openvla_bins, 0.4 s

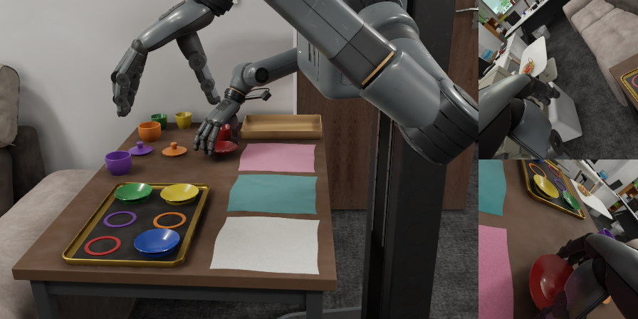R -50 -39 1550, -4 92 40, -72 25 -64, 87, tips 19 -4 124, 29 101 124, 6 99 125, -19 115 118. L -95 -84 725, 4 92 38, 100 -7 7, 96, tips 17 13 122, 29 -106 123, 6 -107 125, -18 -107 121. Base. Camera 584, -4 -92 -38

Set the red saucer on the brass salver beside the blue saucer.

107 125 94 128 130 129 192 128 128 128 128 128 128 128 128 128 128 128 128 128 128 128 128 128 128 255 128 128 128 128 128 128 128 128 128 128 128 128 128 128 128
